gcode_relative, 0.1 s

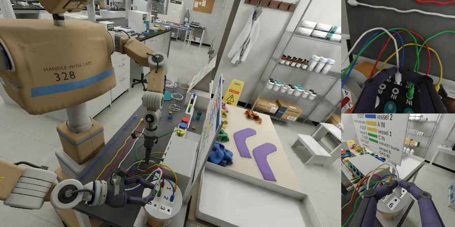R 608 -118 251, 56 76 -34, 82 -56 8, 1, tips 0 -8 146, 0 10 146. L 460 54 108, 14 -19 -97, -48 85 -23, 2, tips 0 9 146, 0 -9 146. Base. Camera 748 -362 752, -38 73 -57, 82 54 16

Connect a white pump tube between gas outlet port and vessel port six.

T1 G91 G1 X2.2 Y1.7 Z-9.9 A2.6 B-0.5 C-1.9 S0.0
T1 M100 (thumb) 0.0 -3.0 1.0
T1 M100 (index) 0.0 4.0 2.0
T2 G91 G1 X6.3 Y-6.9 Z-13.3 A1.4 B-3.4 C-1.8 S0.0
